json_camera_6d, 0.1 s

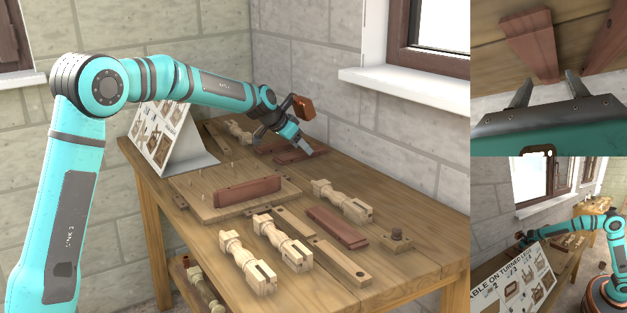R 209 -29 1424, 63 56 53, -43 -32 84, 65. Base. Camera 570, -7 -92 -39
{"arm": {"position": [0.209, -0.029, 1.424], "rotation": [-0.648, 0.761, -0.037, -0.427, -0.322, 0.845], "gripper": 0.065}, "base": [0.000, 0.000, 0.000]}

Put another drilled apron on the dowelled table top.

{"arm": {"position": [0.210, -0.020, 1.427], "rotation": [-0.648, 0.761, -0.036, -0.427, -0.323, 0.844], "gripper": 0.065}, "base": [0.000, 0.000, 0.000]}
